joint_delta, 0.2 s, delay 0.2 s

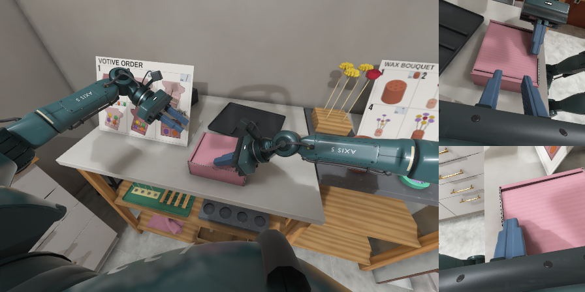R joints 85 22 -105 95 -62 23 -43, 433 116 81, -1 82 -57, 100 2 1, 0. L joints 60 60 -55 81 -53 81 -76, 493 254 150, -1 -82 -57, -100 1 1, 30. Torso joints 396. Base. Head 16 44. Camera 108 22 478, 69 19 -70, 27 -96 0

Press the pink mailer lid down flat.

R520501493510498499525532 L500501500501500500500500 E499500
